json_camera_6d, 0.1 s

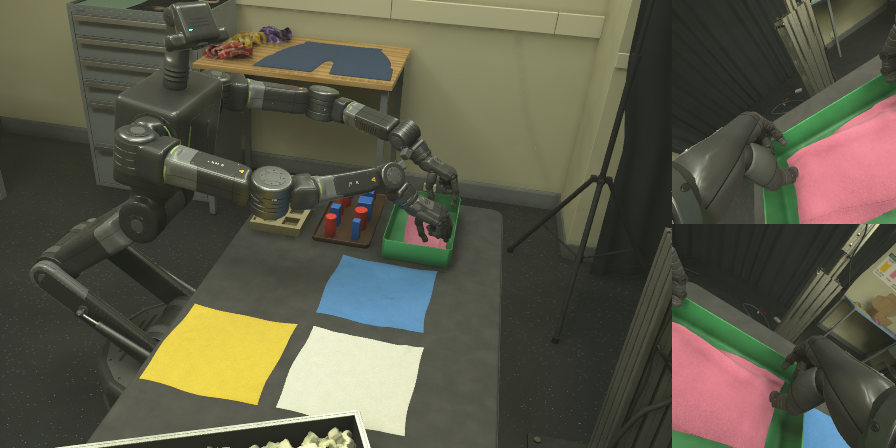R 259 36 1665, 16 81 57, 96 1 -27, 24, tips 15 20 124, 15 73 125, 7 44 74, -10 40 66, -21 39 60. L 309 -63 1835, 10 93 36, -96 -1 28, 22, tips 15 -21 125, 15 -73 126, 7 -43 75, -10 -40 66, -21 -39 59. Base. Camera 932, 4 -86 -51
{"right": {"position": [0.259, 0.036, 1.665], "rotation": [0.226, -0.587, 0.777, 0.962, 0.006, -0.275], "gripper": 0.024, "thumb": [0.015, 0.020, 0.124], "index": [0.015, 0.073, 0.125], "middle": [0.007, 0.044, 0.074], "ring": [-0.010, 0.040, 0.066], "little": [-0.021, 0.039, 0.060]}, "left": {"position": [0.309, -0.063, 1.835], "rotation": [-0.262, 0.373, -0.890, -0.960, -0.010, 0.279], "gripper": 0.022, "thumb": [0.015, -0.021, 0.125], "index": [0.015, -0.073, 0.126], "middle": [0.007, -0.043, 0.075], "ring": [-0.010, -0.040, 0.066], "little": [-0.021, -0.039, 0.059]}, "base": [0.000, 0.000, 0.000]}

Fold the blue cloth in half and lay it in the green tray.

{"right": {"position": [0.260, 0.026, 1.659], "rotation": [0.226, -0.587, 0.777, 0.961, 0.006, -0.275], "gripper": 0.024, "thumb": [0.015, 0.020, 0.124], "index": [0.015, 0.073, 0.125], "middle": [0.007, 0.044, 0.074], "ring": [-0.010, 0.040, 0.066], "little": [-0.021, 0.039, 0.060]}, "left": {"position": [0.310, -0.073, 1.829], "rotation": [-0.262, 0.373, -0.890, -0.960, -0.010, 0.279], "gripper": 0.022, "thumb": [0.015, -0.021, 0.125], "index": [0.015, -0.073, 0.126], "middle": [0.007, -0.043, 0.075], "ring": [-0.010, -0.040, 0.065], "little": [-0.020, -0.040, 0.059]}, "base": [0.000, 0.000, 0.000]}
